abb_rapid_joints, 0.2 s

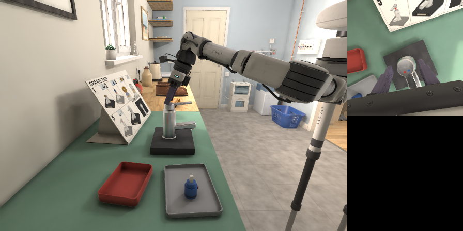R joints -49 98 75 95 94 88 -40, 839 5 194, 36 -3 -93, -11 -99 -1, 57. Torso joints 670. Camera 766 718 383, 7 -94 -34, -100 -8 1
MoveAbsJ [-49.3,98.3,75.4,94.7,94.5,87.6,-39.7], vmax, fine, tool0;
g_MoveTo 57.3;
Set_torso [670.0];

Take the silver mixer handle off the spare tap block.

MoveAbsJ [-49.7,97.1,76.6,95.8,95.6,86.4,-40.2], vmax, fine, tool0;
